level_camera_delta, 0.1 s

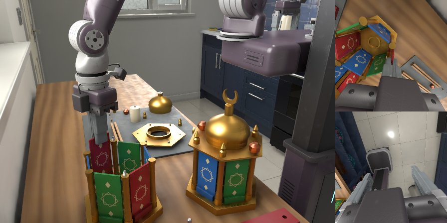R 506 136 1221, 0 100 0, 92 0 39, 94. L -158 297 553, 0 100 0, -76 0 66, 3. Base. Camera 464, 0 39 92, 100 0 0

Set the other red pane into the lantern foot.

R500500500 L502504497500500500498 B500500500
